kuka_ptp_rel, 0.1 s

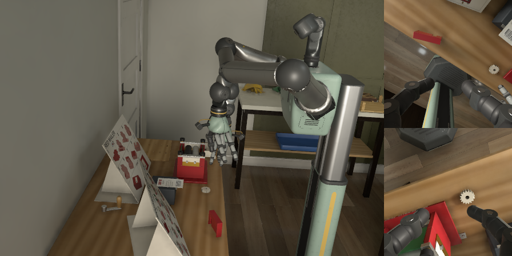R joints 110 1 -117 112 -58 9 124, 391 40 165, 1 -1 -100, 27 96 -1, 47, tips 0 -33 145, 23 102 129, 0 32 147, -23 101 131. L joints 138 53 -130 123 -76 23 -88, 435 307 307, -1 -1 -100, 50 -87 1, 34, tips 0 27 145, 23 -103 129, 0 -25 147, -23 -103 129. Torso joints 814. Base. Camera 510 1680 909, 1 -94 -35, -100 -3 6

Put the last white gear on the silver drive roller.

R: PTP_REL {A1 0.03, A2 -0.10, A3 0.05, A4 0.02, A5 -0.05, A6 0.00, A7 0.12}
L: PTP_REL {A1 0.08, A2 0.17, A3 -0.02, A4 0.11, A5 -0.04, A6 -0.03, A7 -0.05}
L: GRIP(33.3)
SET_base({forward 0.5, left 0.0, turn_left 0.02})
